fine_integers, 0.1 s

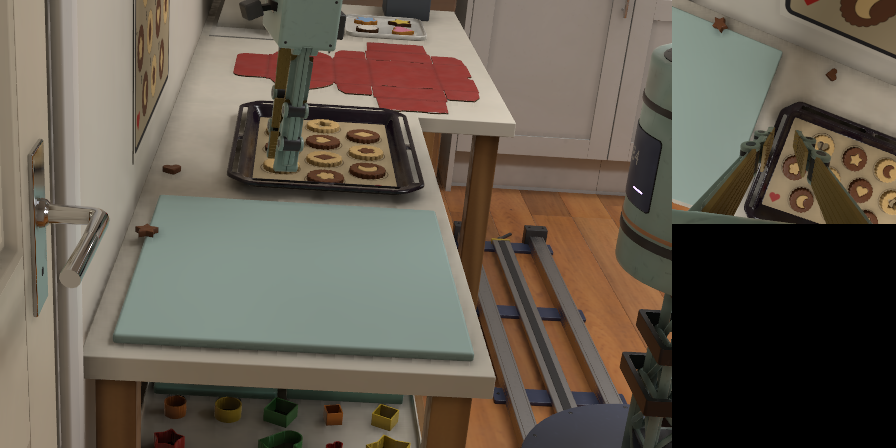R 695 107 867, 7 -1 -100, 23 -97 3, 38. Camera 685 1638 1399, -4 -92 -39, -100 2 7
69472,10731,86737,30967,3633,1043,3825

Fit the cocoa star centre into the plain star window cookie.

72994,15383,86758,31147,3075,1518,3825
